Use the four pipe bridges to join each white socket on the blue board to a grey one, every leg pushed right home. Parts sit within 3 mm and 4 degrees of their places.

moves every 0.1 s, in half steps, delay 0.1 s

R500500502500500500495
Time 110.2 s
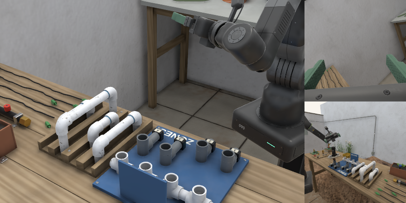C532 R527594512453507588583538541110e601535514

R487510508493508493500
R466524515483520482487
R446540520474528471500
R436552521465534467479
R436556517459536467500
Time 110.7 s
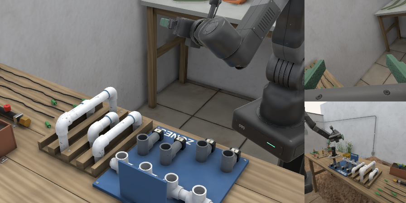C532 R517602516475531592595526517110e592537509

R437560509453534470471
R440562503450532473500
R441564496448530477490
R440564488447530481500
R439564482443528486492
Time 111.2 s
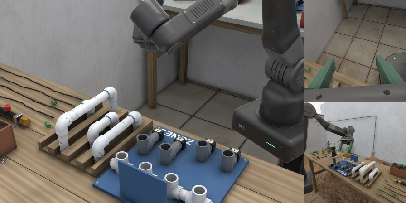C532 R501618516511568573598503483073e575542505

R436564479440526492500
R434560479441526496492
R430556480439526501500
R424554481440526507493
R421548485441524514500
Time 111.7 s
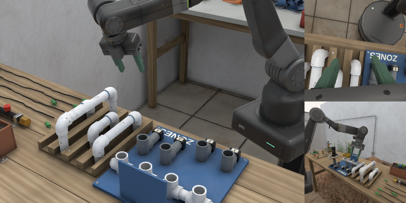C532 R480636510528595515590480461050e552553510

R416542492442524518492
R413534502443526522500
R409528513443526528500
R411516527448526532500
R413508543452526535500
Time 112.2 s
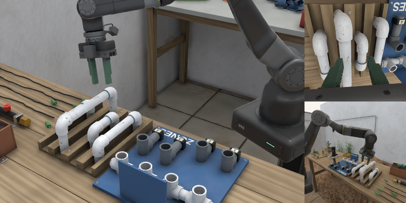C532 R455645512504592461585476453042e541560525

R426502547462522532500
R445496542471518526500
R469494527482512517500
R490496512
hold
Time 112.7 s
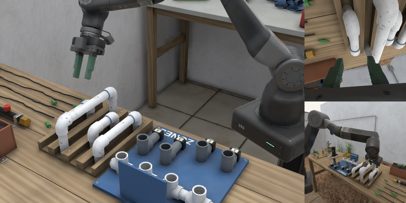C532 R441645521480579442582480446042e538563535

hold
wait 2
R504498499
R506498497
R508496497
hold
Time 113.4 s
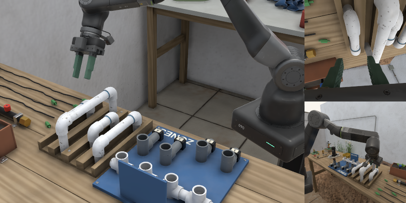C532 R442645520480579442582481446042e538562535

hold
R502504498
R496526484
R492554469
R488572457
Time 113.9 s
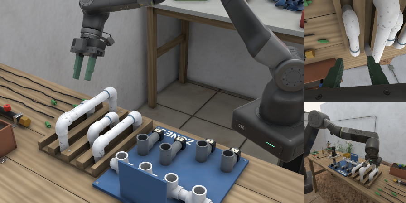C532 R442648519480579442582481446042e537563534

R485578452500502502500
R485570454
R490556459500500502494
R494538471
R495526480500500500500
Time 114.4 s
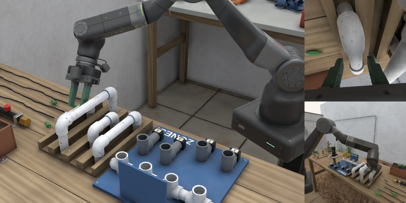C532 R437668506480579442582481446042e528573528

R499512490
hold
hold
R502498500500500500480
hold
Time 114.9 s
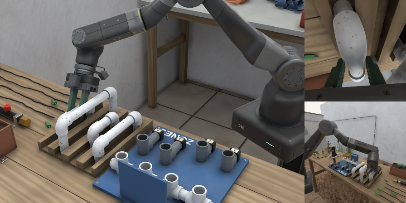C532 R436671505480579442582481446036e527574527

hold
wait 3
R502470500
R504440499
R506412497
R509400493
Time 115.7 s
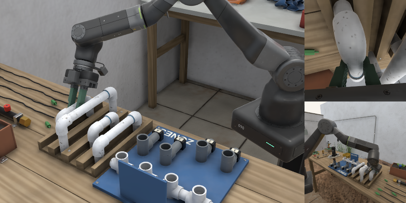C532 R436665505480579442582481446026e529571527

R518396487500496500500
R529400478500490500500
R545414463500484500500
R562432451500480500500
R574460441500478500500
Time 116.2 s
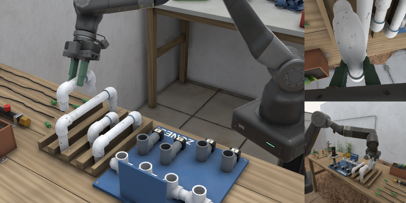C532 R444638498485579441586481453026e543558524

R581484434498478500500
R583502432498476500500
R585510433500476500500
R585514433500476500500
R583512434500476500500
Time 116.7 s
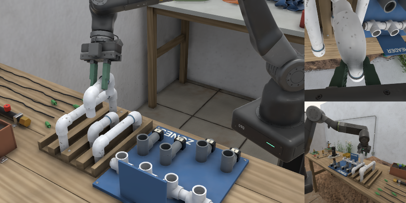C532 R464636482496579439594481470026e552552519

R583512434500478500500
R583512434500478500500
R584512435500476500500
R584514435500476500500
R583514434500478500500
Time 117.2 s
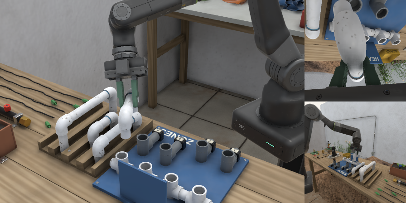C532 R488640462511579440598482494026e563546511

R582518436500480500500
R578526440500484500500
R569532446500488500500
R549536461
R529536478
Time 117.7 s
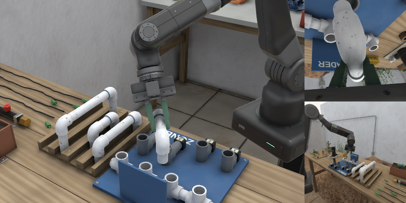C532 R508648446520579442598482509026e568545504

R513522492
hold
hold
hold
hold
hold
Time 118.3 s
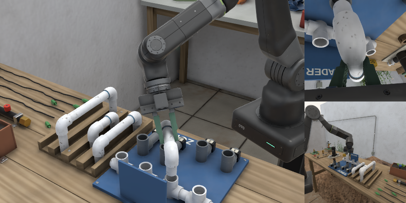C532 R511652444520579442598482509026e568546503

R500498502
hold
R500498502
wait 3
R504506501
R506512501498498500500
R504518499
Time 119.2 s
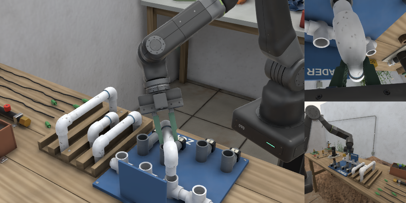C532 R511652444520579442598482509026e567546503

R502520500
R502520502
R502518502
R502518502
R502516500
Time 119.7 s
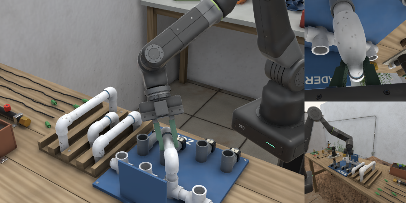C532 R511659444520579442598482510026e564548501

R502514502
R502508502
R502506502
hold
hold
